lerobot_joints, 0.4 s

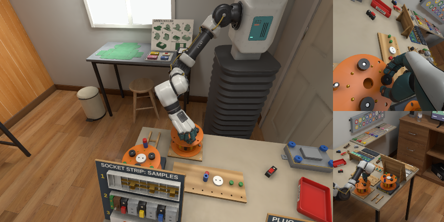R joints 18 39 96 64 -83 -39, 485 -361 110, 0 0 -100, 69 73 0, 28, tips 15 25 124, 24 69 125, 6 68 126, -10 40 65, -21 39 60. Torso joints 387. Base. Camera 978 -398 685, -76 -6 -65, -5 100 -4
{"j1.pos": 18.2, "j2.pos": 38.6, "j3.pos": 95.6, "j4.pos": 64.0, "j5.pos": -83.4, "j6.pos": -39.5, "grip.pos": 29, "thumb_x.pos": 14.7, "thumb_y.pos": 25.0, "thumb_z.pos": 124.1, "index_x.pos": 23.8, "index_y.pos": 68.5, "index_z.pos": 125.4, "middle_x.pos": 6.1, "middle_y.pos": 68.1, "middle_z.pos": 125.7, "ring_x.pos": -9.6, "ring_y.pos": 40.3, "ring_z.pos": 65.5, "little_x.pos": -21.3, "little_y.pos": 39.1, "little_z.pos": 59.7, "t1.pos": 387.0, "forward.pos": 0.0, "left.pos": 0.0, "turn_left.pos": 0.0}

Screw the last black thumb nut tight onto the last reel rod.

{"j1.pos": 17.2, "j2.pos": 38.7, "j3.pos": 96.4, "j4.pos": 63.0, "j5.pos": -81.9, "j6.pos": -37.1, "grip.pos": 4, "thumb_x.pos": 17.6, "thumb_y.pos": 50.3, "thumb_z.pos": 115.8, "index_x.pos": 22.3, "index_y.pos": 56.2, "index_z.pos": 122.0, "middle_x.pos": 6.1, "middle_y.pos": 55.4, "middle_z.pos": 120.3, "ring_x.pos": -9.6, "ring_y.pos": 40.3, "ring_z.pos": 62.4, "little_x.pos": -21.4, "little_y.pos": 39.1, "little_z.pos": 56.7, "t1.pos": 386.9, "forward.pos": 0.0, "left.pos": 0.1, "turn_left.pos": 0.0}
